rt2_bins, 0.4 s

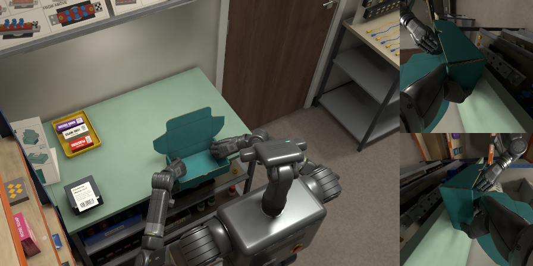R 493 -130 906, 72 7 -69, -11 99 -1, 13, tips 17 35 122, 26 66 126, 4 59 122, -12 60 122, -27 62 109. L 504 92 882, 73 5 -68, 3 99 11, 3, tips 15 -38 124, 21 -56 125, 4 -56 124, -12 -54 120, -27 -55 109. Base. Camera -395 459 2360, 54 -30 -78, -47 -88 2

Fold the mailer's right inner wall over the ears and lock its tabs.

0 128 128 128 128 129 128 255 127 127 129 128 125 126 128 127 127 128 128 128 128 128 128 128 128 128 128 128 128 255 128 128 128 128 128 128 128 128 128 128 128 128 128 128 128 128 128 128
